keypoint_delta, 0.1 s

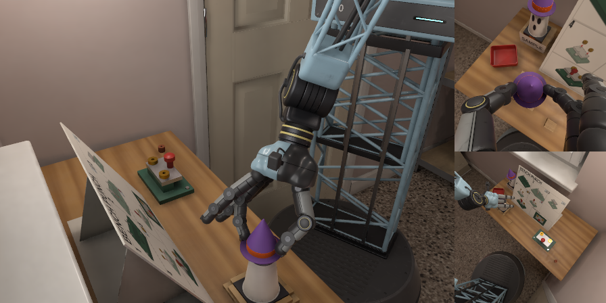R 63 526 545, -31 81 -49, -86 -3 50, 51, tips 0 -38 176, 30 105 172, 0 36 178, -30 106 172. Base. Camera 1392, 0 53 85, 100 1 0

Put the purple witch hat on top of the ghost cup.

R502506498490498505515500489t500504499i500500500m500493498r500506495 B500500500
